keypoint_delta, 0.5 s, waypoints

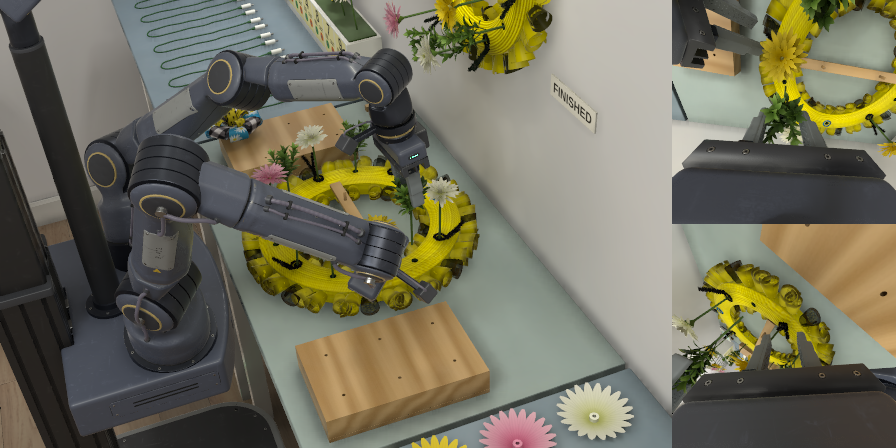R -34 1033 1207, -3 74 67, -57 54 -62, 37. L 27 940 1297, 12 99 5, -39 0 92, 44. Base. Camera 1136, -6 61 79, 99 10 0

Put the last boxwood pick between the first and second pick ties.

R500500500 L504528500501500496498501504
